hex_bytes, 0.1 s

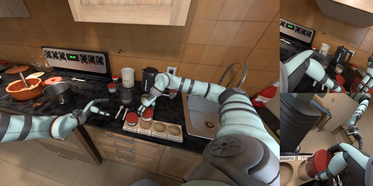R 50 441 380, -1 100 -1, -85 -2 -52, 68, tips 10 1 104, 17 81 105, 2 81 105. L -158 373 353, 87 38 32, 31 7 -95, 81, tips 13 11 103, 18 -87 105, 3 -90 105. Base. Camera 578, 1 62 78, 100 -2 0

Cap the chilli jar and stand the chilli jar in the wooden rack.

8057F7804800800800595800800800800800800800800800804802806800800800000800800800800800800800800800800800800
